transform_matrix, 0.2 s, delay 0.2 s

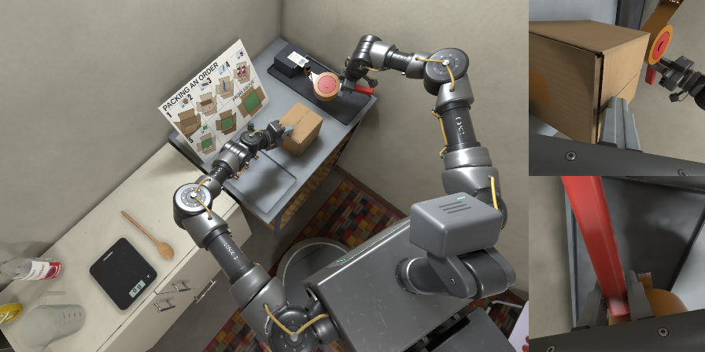R 685 -415 107, 24 -17 -96, -63 73 -29, 22. L 612 -91 139, 11 -90 -42, 5 -42 91, 0. Base. Camera 186 244 1036, 32 -16 -93, -50 -87 -2
right matrix: -0.742 -0.626 0.242 0.685 -0.667 0.725 -0.171 -0.415 -0.069 -0.288 -0.955 0.107; gripper: 0.022
left matrix: 0.993 0.045 0.105 0.612 0.115 -0.419 -0.901 -0.091 0.003 0.907 -0.421 0.139; gripper: 0.000
base: 0.000 0.000 0.000

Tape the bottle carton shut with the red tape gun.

right matrix: -0.432 -0.775 0.462 0.707 -0.901 0.341 -0.270 -0.413 0.052 -0.532 -0.845 0.148; gripper: 0.000
left matrix: 0.993 0.052 0.105 0.613 0.117 -0.436 -0.893 -0.091 -0.001 0.899 -0.439 0.131
base: 0.000 0.000 -0.001
